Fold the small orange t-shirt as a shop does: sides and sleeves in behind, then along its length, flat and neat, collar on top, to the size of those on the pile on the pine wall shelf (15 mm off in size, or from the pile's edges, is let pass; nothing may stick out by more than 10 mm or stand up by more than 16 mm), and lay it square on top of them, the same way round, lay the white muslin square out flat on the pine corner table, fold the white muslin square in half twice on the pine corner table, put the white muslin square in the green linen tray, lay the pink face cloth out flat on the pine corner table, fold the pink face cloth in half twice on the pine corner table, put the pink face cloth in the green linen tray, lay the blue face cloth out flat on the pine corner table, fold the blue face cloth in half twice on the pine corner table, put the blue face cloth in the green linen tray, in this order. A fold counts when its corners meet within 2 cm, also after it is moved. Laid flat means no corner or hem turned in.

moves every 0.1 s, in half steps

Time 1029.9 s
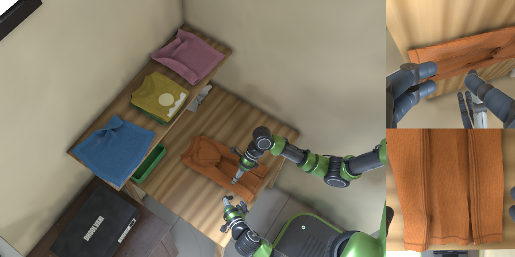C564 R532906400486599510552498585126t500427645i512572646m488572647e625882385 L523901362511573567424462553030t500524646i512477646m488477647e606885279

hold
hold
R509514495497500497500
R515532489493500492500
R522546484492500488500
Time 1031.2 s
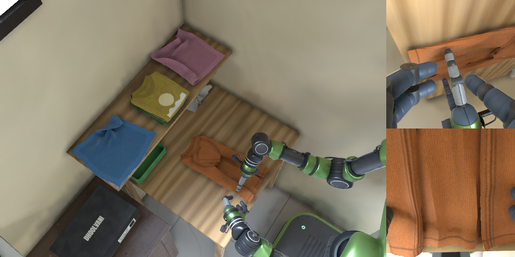C564 R537920396497600502553499585126t500427645i512572646m488572647e629883384 L523901362511573567424462553030t500524646i512477646m488477647e606885279

R503516497
R508512493
R511506490
R516502484
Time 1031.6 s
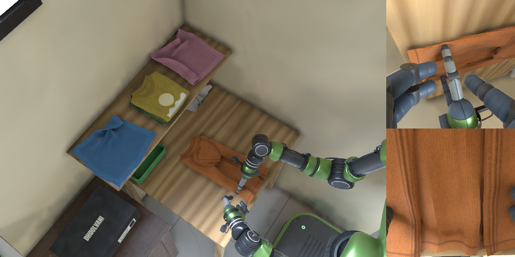C564 R538923395497600502553499585126t500427645i512572646m488572646e630883384 L523901362511573567424462553030t500524646i512477646m488477647e606885279

R519500481498502501500
R522500478498504501500
R523500475
R523500475500504500500
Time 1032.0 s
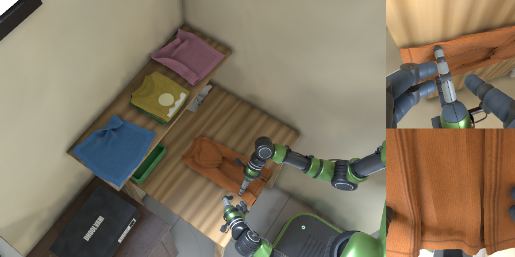C564 R541923392497600502554500584126t500427645i512572646m488572646e633884382 L523901362511573567424462553030t500524646i512477646m488477647e606885279

R523500475500504500500
R521498476500506500500
R521498476m500499500
R521500476500506500500
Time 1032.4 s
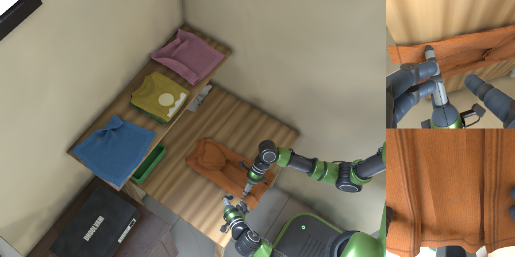C564 R544922388497600502556500583126t500427645i512572646m488572646e637885381 L523901362511573567424462553030t500524646i512477646m488477647e606885279

R522500478t500500501
R520500478
R519498481
R514488487t500501500
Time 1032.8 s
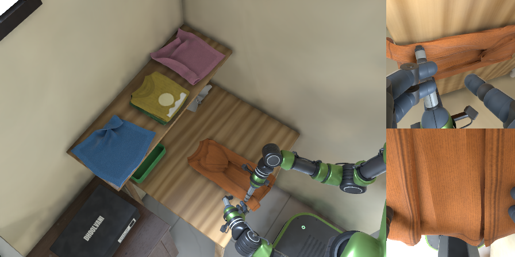C564 R547923385497600502558500582126t500426646i512572646m488572646e641886379 L523901362511573567424462553030t500524646i512477646m488477647e606885279

R508478493
R504466499501500502500
R501458504503500508500
R499448511505502513500
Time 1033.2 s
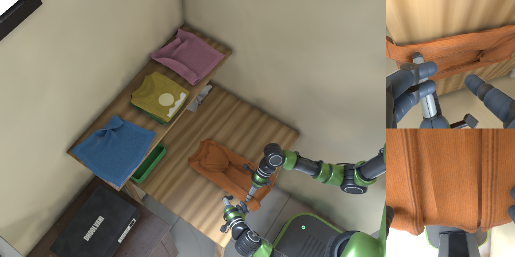C564 R548918384496600502558500582126t500427646i512572646m488572646e641886379 L523901362511573567424462553030t500524646i512477646m488477647e606885279

R499442517507502521500
R498436524510502528500
R496430527513502533500
R496428531514502535500
